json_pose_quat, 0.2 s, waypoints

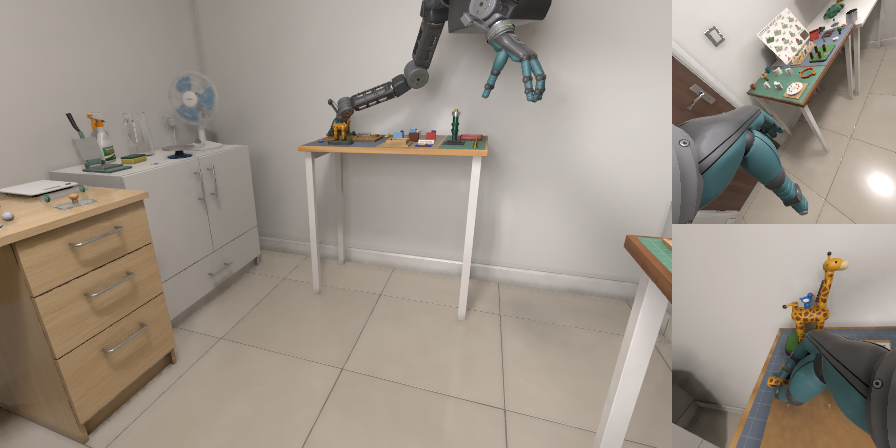R 332 -751 846, 46 -46 -76, -71 -70 -1, 3, tips 16 32 124, 17 58 125, 6 43 71, -10 40 62. L 272 409 1039, 7 -4 -100, 27 -96 6, 96, tips 15 12 123, 21 -106 124, 4 -106 125, -13 -107 122. Base. Camera 970 1143 1063, -30 -89 -34, -94 34 -3
{"right": {"position": [0.332, -0.751, 0.846], "rotation": [0.130, 0.863, -0.365, 0.323], "gripper": 0.003, "thumb": [0.016, 0.032, 0.124], "index": [0.017, 0.058, 0.125], "middle": [0.006, 0.043, 0.071], "ring": [-0.010, 0.040, 0.062]}, "left": {"position": [0.272, 0.409, 1.039], "rotation": [0.025, 0.990, 0.138, 0.034], "gripper": 0.096, "thumb": [0.015, 0.012, 0.123], "index": [0.021, -0.106, 0.124], "middle": [0.004, -0.106, 0.125], "ring": [-0.013, -0.107, 0.122]}, "base": [0.000, 0.000, 0.000]}

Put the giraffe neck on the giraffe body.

{"right": {"position": [0.332, -0.751, 0.845], "rotation": [0.131, 0.863, -0.365, 0.322], "gripper": 0.000, "thumb": [0.016, 0.042, 0.122], "index": [0.018, 0.049, 0.122], "middle": [0.006, 0.043, 0.067], "ring": [-0.010, 0.040, 0.059]}}
